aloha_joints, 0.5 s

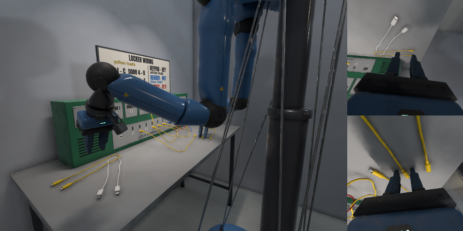R joints 35 -2 89 20 -99 -123, 358 -320 817, 1 40 -92, -100 3 0, 28. L joints 55 -6 122 25 -102 -56, 354 449 988, 46 -7 -88, 15 99 0, 29. Torso joints 780. Base. Camera -111 686 1157, 57 -80 -17, -82 -58 -2
[0.968, -0.105, 2.130, 0.442, -1.772, -0.972, 0.31, 0.611, -0.043, 1.548, 0.341, -1.728, -2.140, 0.30, 0.780, 0.000, 0.000, 0.000]

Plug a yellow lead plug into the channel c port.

[0.968, -0.105, 2.130, 0.442, -1.772, -0.972, 0.31, 0.611, -0.043, 1.547, 0.341, -1.727, -2.140, 0.00, 0.780, 0.000, 0.000, 0.000]
